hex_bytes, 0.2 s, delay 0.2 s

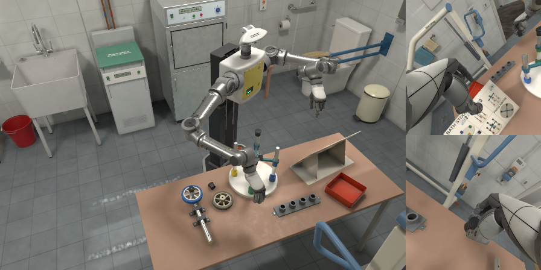R 234 1270 960, 2 100 -5, 39 -6 -92, 24, tips 15 30 134, 25 70 135, 5 72 136, -11 65 132. L 584 1048 1373, 1 100 -5, -14 5 99, 41, tips 12 -11 134, 16 -90 135, 7 -47 80, -11 -44 71. Base. Camera 2207, -2 66 75, 100 3 0

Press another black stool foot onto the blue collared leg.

91174B5F27FA7FD7CCE938007F38018008008008008008008008008008008008008008008009B6800800800800800800800800800800800800800800800
